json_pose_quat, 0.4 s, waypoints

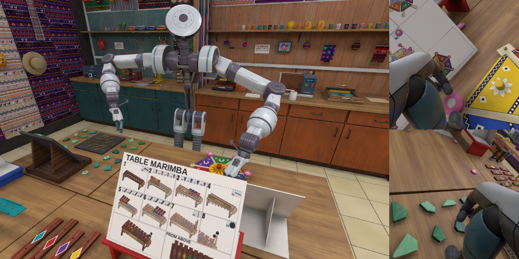R 422 -350 915, 1 0 -100, 74 67 0, 31, tips 24 22 136, 24 94 137, 9 54 93. L 625 507 836, -1 1 -100, -94 34 1, 20, tips 24 -30 134, 25 -85 135, 8 -56 79. Base. Camera 1439 609 1536, -85 -32 -43, -35 94 1
{"right": {"position": [0.422, -0.350, 0.915], "rotation": [0.004, 0.404, 0.915, 0.000], "gripper": 0.031, "thumb": [0.024, 0.022, 0.136], "index": [0.024, 0.094, 0.137], "middle": [0.009, 0.054, 0.093]}, "left": {"position": [0.625, 0.507, 0.836], "rotation": [0.001, 0.575, -0.818, -0.005], "gripper": 0.020, "thumb": [0.024, -0.030, 0.134], "index": [0.025, -0.085, 0.135], "middle": [0.008, -0.056, 0.079]}, "base": [0.000, 0.000, 0.000]}

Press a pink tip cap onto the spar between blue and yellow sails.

{"right": {"rotation": [-0.001, 0.402, 0.916, -0.002], "index": [0.024, 0.093, 0.137], "middle": [0.009, 0.055, 0.092]}, "left": {"position": [0.624, 0.508, 0.828], "gripper": 0.005, "thumb": [0.025, -0.046, 0.128], "index": [0.028, -0.069, 0.128], "middle": [0.009, -0.056, 0.079]}}
